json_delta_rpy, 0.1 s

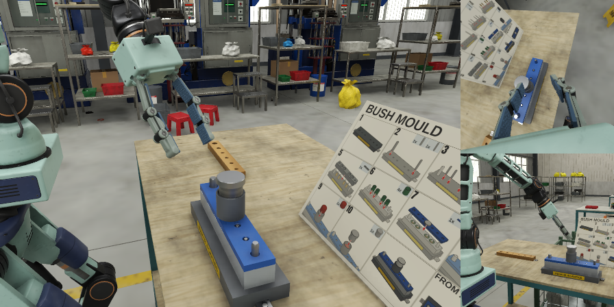R 387 -326 244, 30 -50 -81, -87 -50 -1, 68. Base. Camera 289 -852 431, 29 88 -38, 95 -32 -1

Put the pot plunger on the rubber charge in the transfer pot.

{"done": true}
